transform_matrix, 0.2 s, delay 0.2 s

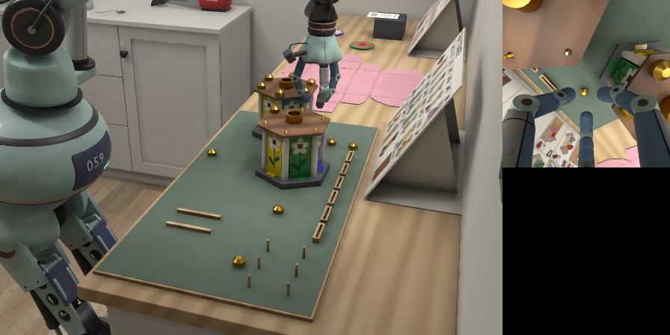R 506 245 139, -1 0 -100, -43 90 0, 32, tips 0 -24 146, 21 12 146, -21 12 147. Base. Camera 767 -1017 634, -28 84 -46, 95 32 0
matrix: -0.902 -0.433 -0.005 0.506 -0.433 0.902 0.002 0.245 0.004 0.004 -1.000 0.139; gripper: 0.032; thumb: 0.000 -0.024 0.146; index: 0.021 0.012 0.146; middle: -0.021 0.012 0.147
base: 0.000 0.000 0.000

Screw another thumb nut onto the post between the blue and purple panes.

matrix: -0.466 -0.885 -0.003 0.526 -0.885 0.466 -0.001 0.269 0.002 0.002 -1.000 0.105; thumb: 0.000 -0.023 0.146; index: 0.021 0.011 0.146; middle: -0.020 0.012 0.147
